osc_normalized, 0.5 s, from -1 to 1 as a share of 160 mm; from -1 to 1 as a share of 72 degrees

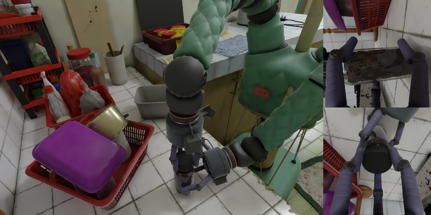R 705 -30 832, 0 0 -100, -51 86 0, 51. L 712 -47 747, 85 -49 -17, -38 -36 -85, 78. Camera 938 174 1232, -52 -62 -59, -73 68 -7

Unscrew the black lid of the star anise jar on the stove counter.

[0.000, -0.001, -0.002, 0.002, 0.004, 0.821, 0.39, 0.000, 0.000, 0.000, 0.000, 0.000, 0.000, -0.16]
